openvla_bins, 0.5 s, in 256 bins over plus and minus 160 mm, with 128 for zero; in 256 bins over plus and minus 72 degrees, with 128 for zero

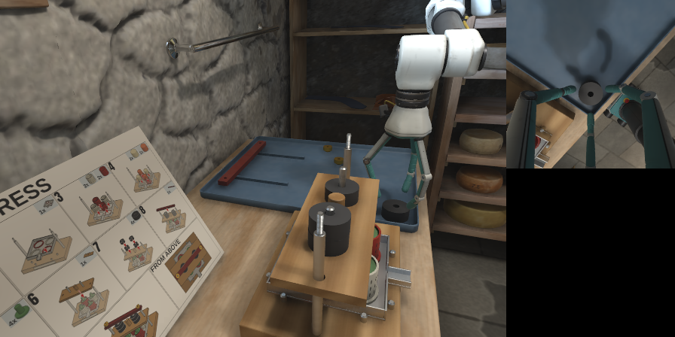R 318 58 740, 6 90 43, 97 6 -25, 67, tips 0 -40 199, 35 20 200, -34 20 199. Base. Camera 453, -6 -90 -43

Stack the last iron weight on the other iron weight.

128 142 134 128 128 128 99 128 128 128 128 128 128 128 128 128 128 128 128
